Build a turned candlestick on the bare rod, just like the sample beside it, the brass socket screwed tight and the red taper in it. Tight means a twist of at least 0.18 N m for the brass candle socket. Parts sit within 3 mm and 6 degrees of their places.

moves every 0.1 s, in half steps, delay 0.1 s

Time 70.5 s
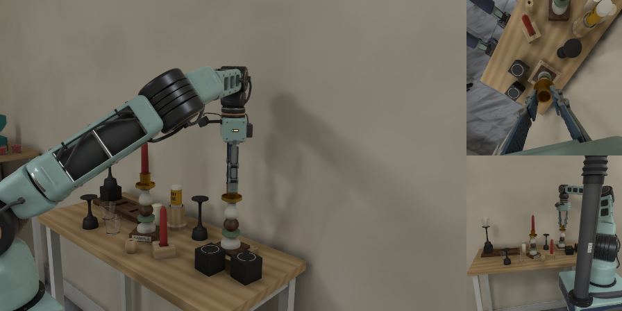C513 R501580512500600500488500599030e473518429

R500506500500608500500
R500504500500610500500e487486506
R500504500499608498500
R500504500499610498500
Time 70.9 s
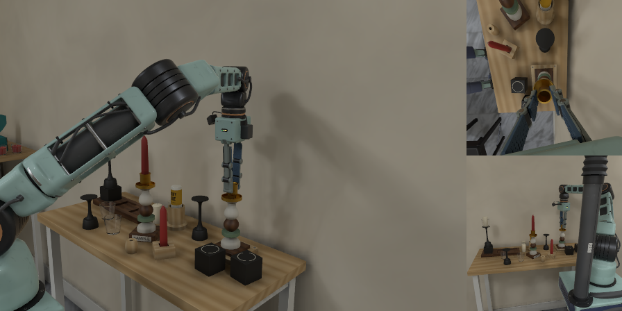C513 R501580512500600500557500582030e470515430

R500504500499610498500
R500504500500612500500e486484505
R499504498502610499500
R497504500502610499500
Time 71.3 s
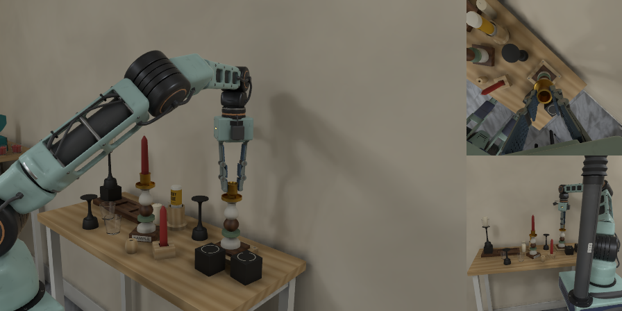C513 R501580512500600500599500516030e466511432

R498504501499610498500e482488510
R498504501499610498500
R500504500499610498500
R500502500499610498500
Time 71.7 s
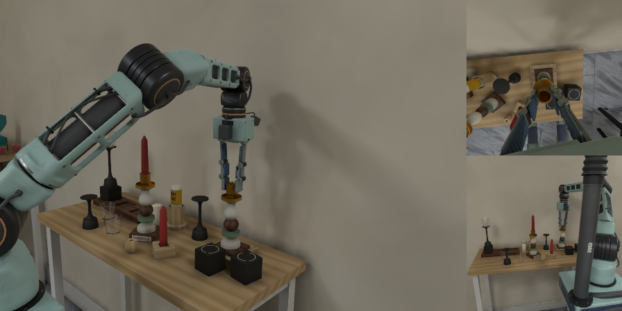C513 R501580512500600500580500439030e462507433

R500502500499610498500e482488510
R498502501500608497500
R500502500500608497500
R498502501499610498500
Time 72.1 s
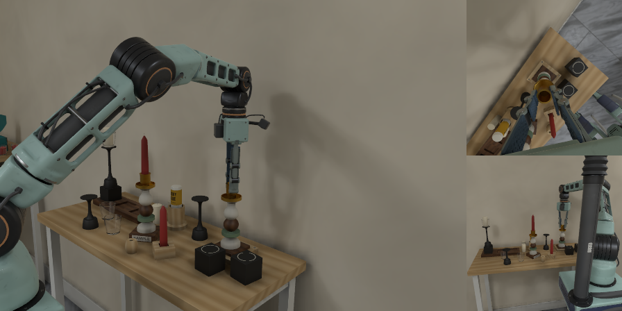C513 R501580512500600500510500401030e458504435

R500502500499608498500e485494510
R500502500499608498500
R500500500500610500500
R498500501500608500500
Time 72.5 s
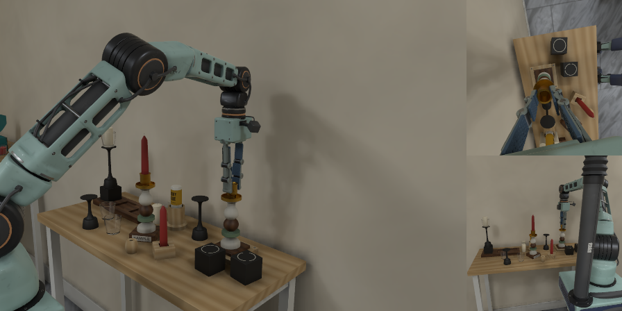C513 R501580512500600500435500424030e455502438

R498500501499608498500
R500500500499600498500e487496509
R500500500500564500500
R500500500500524500513
